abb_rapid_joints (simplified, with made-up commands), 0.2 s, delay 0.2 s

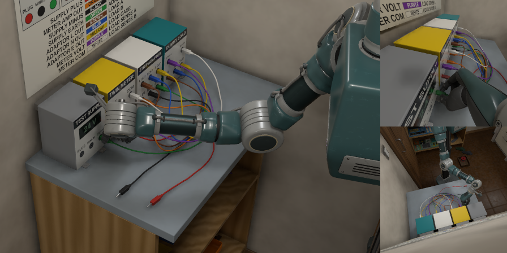R joints 26 7 -19 73 -28 -93 135, 613 -243 50, 51 -10 -85, -35 -93 -10, 0, tips 11 39 123, 16 59 126, 6 44 63, -10 43 56, -22 42 51. Torso joints 860. Base. Camera 216 921 1104, 12 -76 -63, -98 -20 6
MoveAbsJ [26.2,7.3,-19.0,73.3,-27.6,-93.4,134.6], v10, fine, tool0;
g_MoveTo 0.0;
Set_thumb [10.6,39.4,122.5];
Set_index [15.5,59.1,126.2];
Set_middle [6.4,44.5,63.1];
Set_ring [-10.2,43.3,56.2];
Set_little [-22.0,42.0,51.0];
Set_torso [860.0];
Set_base [0.0,0.0,0.0];

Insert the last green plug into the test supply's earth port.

MoveAbsJ [22.3,11.5,-19.7,86.4,-22.7,-95.0,127.2], v300, fine, tool0;
g_MoveTo 1.2;
Set_thumb [9.5,36.5,122.1];
Set_index [15.7,62.1,125.6];
Set_middle [6.3,44.5,63.0];
Set_ring [-10.5,42.8,56.7];
Set_little [-21.6,42.1,50.9];
Set_base [0.3,-0.1,0.0];
